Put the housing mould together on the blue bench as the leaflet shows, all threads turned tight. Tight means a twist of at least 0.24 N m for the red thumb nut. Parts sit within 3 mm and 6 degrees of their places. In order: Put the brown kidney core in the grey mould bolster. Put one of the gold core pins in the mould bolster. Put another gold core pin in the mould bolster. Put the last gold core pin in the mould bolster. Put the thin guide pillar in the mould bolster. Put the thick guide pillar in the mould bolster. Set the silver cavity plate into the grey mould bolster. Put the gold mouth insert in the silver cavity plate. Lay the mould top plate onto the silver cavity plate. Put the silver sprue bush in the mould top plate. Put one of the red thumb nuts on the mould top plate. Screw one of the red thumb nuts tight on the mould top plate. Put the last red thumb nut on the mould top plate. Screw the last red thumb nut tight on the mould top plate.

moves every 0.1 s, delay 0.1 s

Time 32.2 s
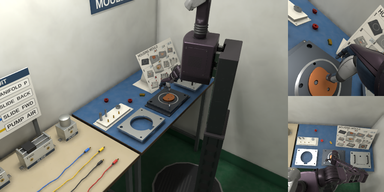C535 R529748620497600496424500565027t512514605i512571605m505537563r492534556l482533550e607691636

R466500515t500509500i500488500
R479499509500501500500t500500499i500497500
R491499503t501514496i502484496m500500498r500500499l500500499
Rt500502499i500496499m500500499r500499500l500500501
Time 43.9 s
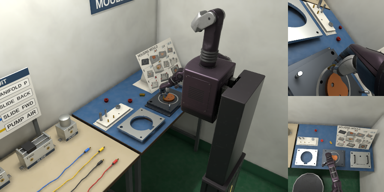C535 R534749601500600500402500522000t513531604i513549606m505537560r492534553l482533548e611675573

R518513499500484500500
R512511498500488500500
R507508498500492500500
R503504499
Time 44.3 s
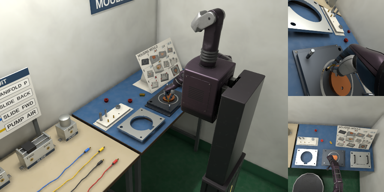C535 R540753601500600500400500504000t513531604i513549606m505537560r492534553l482533548e612675573

hold
R499500499
hold
hold
R500499499500500501500
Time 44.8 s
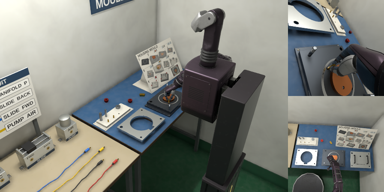C535 R540754601500600500400500504000t513531604i513549606m505537560r492534553l482533548e612676573

R500500499500500502500
R501501499500500504500
R500501498500500505500
R500500499501500505500
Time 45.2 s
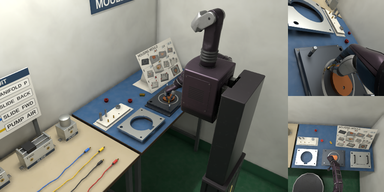C535 R541754601495600500400495504000t513531604i513549606m505537560r492534553l482533548e613677571

R500500499501500503500
R500500499500500502500
hold
hold
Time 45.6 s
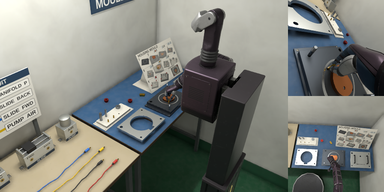C535 R541754601491600500400491503000t513531604i513549606m505537560r492534553l482533548e614677571

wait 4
R498499498
hold
hold
hold
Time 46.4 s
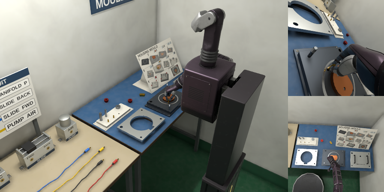C535 R540754601491600500400491503000t513531604i513549606m505537560r492534553l482533548e614677571

R500500500
hold
R500501500501500500500
R500503500
R500504499
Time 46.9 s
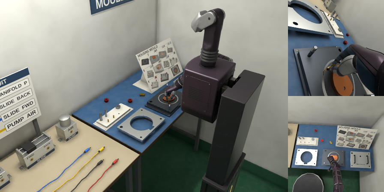C535 R540755601491600501400491503000t513531604i513549606m505537560r492534553l482533548e613678570

R500505499
R500507499
R500508499
R499506499
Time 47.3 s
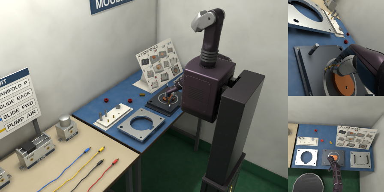C535 R541758601491600501400491503000t513531604i513549606m505537560r492534553l482533548e613680569

R499504500
R499502499
hold
hold
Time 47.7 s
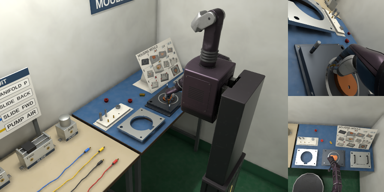C535 R541759601491600501400491503000t513531604i513549606m505537560r492534553l482533548e612681569

hold
Rt500501500i500498500
Rt499500500i500499500
Rt500498500i500502500
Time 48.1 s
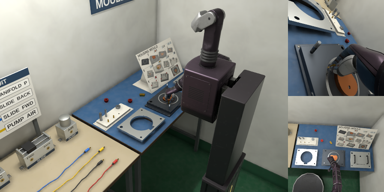C535 R541759601491600501400491503000t512530605i513549606m505537559r492534553l482533548e612681569

Rt500496500i499504500
Rt500494500i499507500m500500501r500500501
Ri499505500m500500502l500500501
Rr500500502
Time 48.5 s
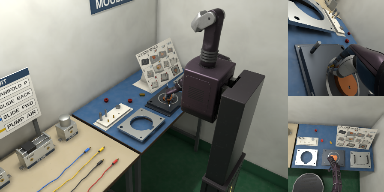C535 R541759601491600501400491503007t512525605i513554606m505537560r492534554l482533548e612681569

hold
Rm500500501l501500501
Rr500500501
R500498499
R500495499e501494504
R497488499
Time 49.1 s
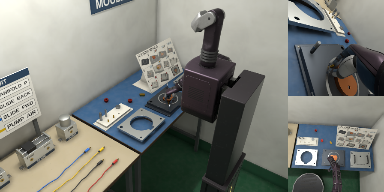C535 R541759601491600501400491503009t512524605i512555606m505537562r492534555l482533550e612680570

R493480498500502499500
R486474494500504499500
R478469490500506499500
R468470485499507499500
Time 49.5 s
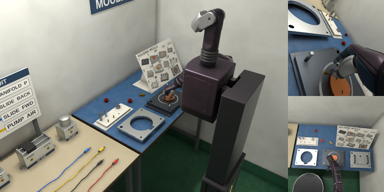C535 R536749599493600502401492508009t512524605i512555606m505537562r492534556l482533550e613673574

R458474482499508499500
R451482480499509499500
R448488480500510499500
R447494480500511499500
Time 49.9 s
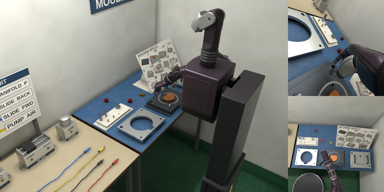C535 R517741592495600501402494520009t512524605i512555606m505537562r492534556l482533550e604678575

R446497479500511499500
R446499478500510499500
R446499478500509499500
R450499479500509499500
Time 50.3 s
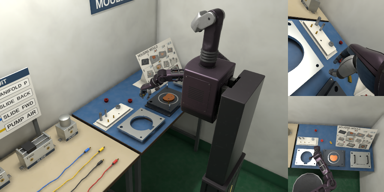C535 R495740584496600501406496534009t512524605i512555606m505537562r492534556l482533550e585691570

R455498481500508499500
R464497485500506499500
R474497489500504500500
R486498493500503500500
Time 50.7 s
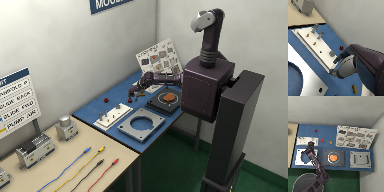C535 R480740578498600501410498543009t512524605i512555606m505537562r492534556l482533550e569695565

R495499496
hold
R500499499
hold
R500502499
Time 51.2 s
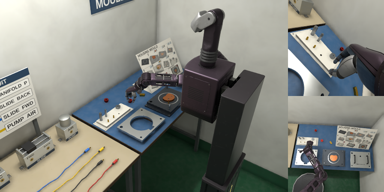C535 R478739577498600501410498544009t512524605i512555606m505537562r492534556l482533550e568695564

R500509499e500509500
R500517499e500518500
R500524499e500524500
R500525499e500524499
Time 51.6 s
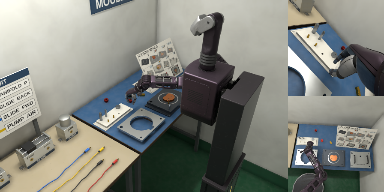C535 R478746577498600501410498544009t512524605i512555606m505537562r492534556l482533550e568701564

R500523498e500523500
R500516499e501520501
R500507499e501511502
R500501499
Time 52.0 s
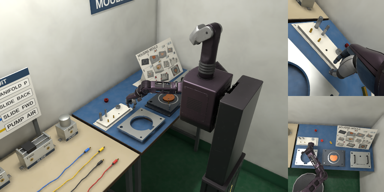C535 R478753577498600501410498544009t512524605i512555606m505537562r492534556l482533550e568709564

hold
hold
hold
R492499496500501500500
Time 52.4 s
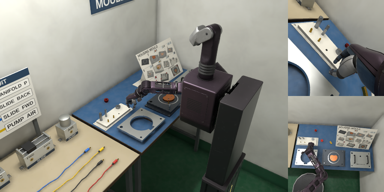C535 R478753577498600501410498544009t512524605i512555606m505537562r492534556l482533550e568709564

R483499493500503500500
R468498487500506499500
R457498483500508499500
R451501480500509499500
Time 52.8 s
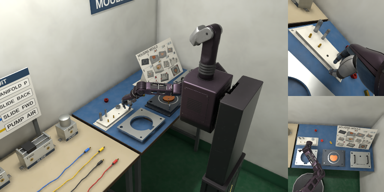C535 R467752573499600500414499550009t512524605i512555606m505537562r492534556l482533550e555709559

R453505481500509499500
R465506485500508499500
R477506490500505500500
R490504495
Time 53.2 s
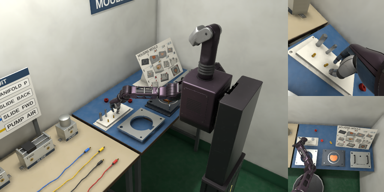C535 R452755567501600500419501559009t512524605i512555606m505537562r492534556l482533550e538706549

hold
hold
hold
hold
hold
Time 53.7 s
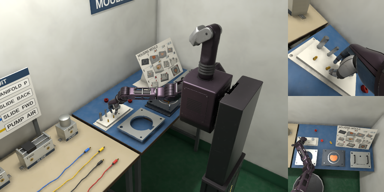C535 R451755567500600500419500559009t512524605i512555606m505537562r492534556l482533550e538706549

R501500499500501500500
hold
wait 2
R500503498
R499506499
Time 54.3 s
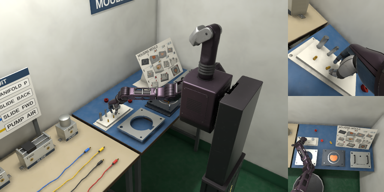C535 R451756567500600500420500560009t512524605i512555606m505537562r492534556l482533550e538706549

R499510499
R499512499501500500500
R500511499
R501507499
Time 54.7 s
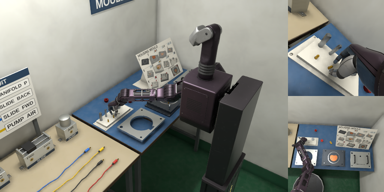C535 R451760567500600500420500560009t512524605i512555606m505537562r492534556l482533550e536707547

R501503499
hold
hold
hold
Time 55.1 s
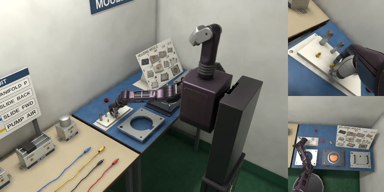C535 R451762567500600500420500560009t512524605i512555606m505537562r492534556l482533550e536707547

hold
Rt501505500i501493500
R500500498
Rt500505500i501492500
Rt500505500i501493499
R500499499t500505500i501493499
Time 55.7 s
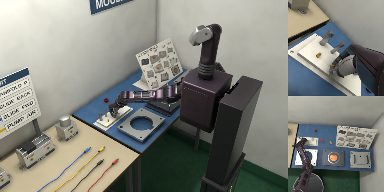C535 R451762567500600501420500560001t513529605i513548606m505537562r492534556l482533550e536707546

Rt500502499i500496499
Rt501503498i501495498m500500499r500500499l500500499
R500498499m500500498r500500498
R500496499l500500498
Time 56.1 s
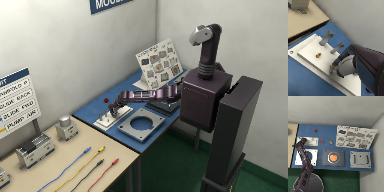C535 R451761567500600501420500560000t513528605i514545606m505537561r492534555l482533549e536707546

R502491499i500498499m500500498r500501498
R504488500
R511485504500502500500
R519484510500503500500
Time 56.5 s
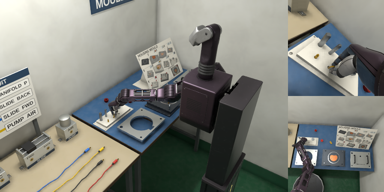C535 R452757568500600500420500561001t513527605i514544606m505537559r492534553l482533548e539707549

R531484516500505500500e530505521
R541486521500507500500
R547488525500508500500
R549491526500508500500
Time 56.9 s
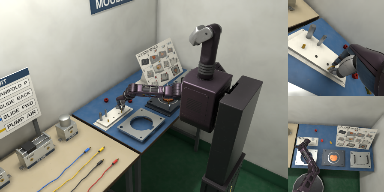C535 R468751576499600501426499567001t513527605i514544606m505537559r492535553l482533548e553710557

R550494527500508499500
R550496527500508499500
R550498527500508499500
R550499527500508500500
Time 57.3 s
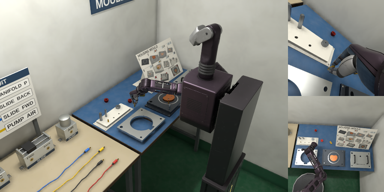C535 R488750588500600501434499575001t513527605i514544606m505537559r492535553l482533548e571711563

R550500527500508500500e544491512
R550501527500508500500e543488511
R549503527500508500500e541488509
R548504526500508499500
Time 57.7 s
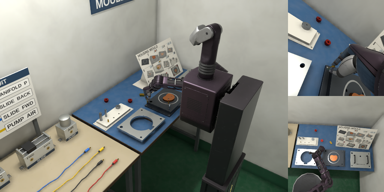C535 R509750599499600501443499582001t513527605i514544606m505537559r492535553l482533548e590707567

R545506524500507499500
R540507521500507500500
R529507516500505500500
R520505510500504499500
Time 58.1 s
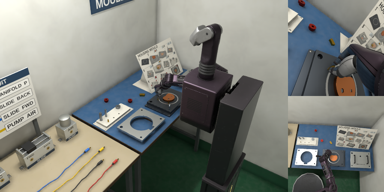C535 R525753608500600500451499587001t513527605i514544606m505537559r492535553l482533548e602702568

R509502505
hold
R500500499
hold
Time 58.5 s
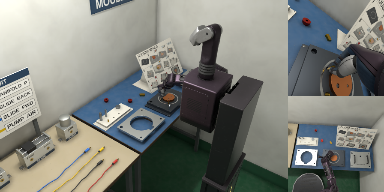C535 R528754610500600500453500588001t513527605i514544606m505537559r492535553l482533548e603702568

hold
R499500500500500501500
hold
R498501501499500502500
R498501501
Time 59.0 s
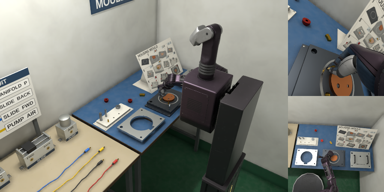C535 R528754610499600500453500588001t513527605i514544606m505537559r492535553l482533548e603702568

hold
hold
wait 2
R500500499
R500501499501500500500
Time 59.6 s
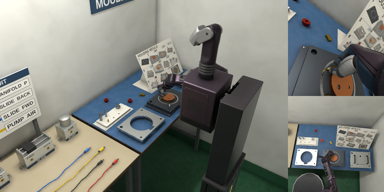C535 R527754610498600499453500588001t513527604i514544606m505537559r492535553l482533548e603702568

R500502499
R500503499
R500504499
R499506499
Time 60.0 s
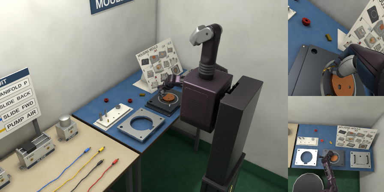C535 R527756610498600500453499588001t513528604i514544606m505537559r492535553l482533548e603703567

R499507499
R500507499
R500505499
R500504499
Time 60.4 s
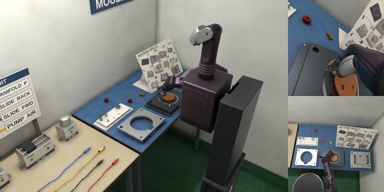C535 R527759610498600500453499588001t513528604i514545606m505537559r492535553l482533548e602704567

hold
hold
hold
Rt500503500i500499500
Rt500499500i500501500
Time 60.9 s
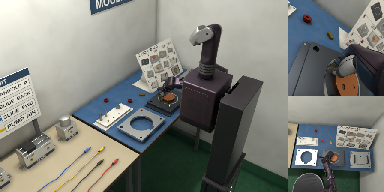C535 R527759610498600500453499588001t513528605i514545606m505537559r492535553l482533548e602704566

Rt500498500i500502500
Rt500496499i499504500
Rt500493499i498515500m500500501r500500501l500500501
Rt500493500i498517500m500500502
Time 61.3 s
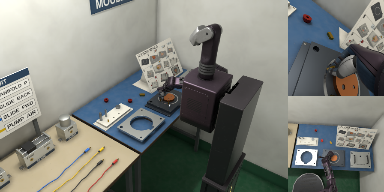C535 R527759610498600500453499588004t513525604i514546606m505537559r492535553l482533548e602704566

Rt500499500i499508498r500500502l500500502
Rt500503501i500500499
R500498499t500504500m500500501
R500496499r500499501
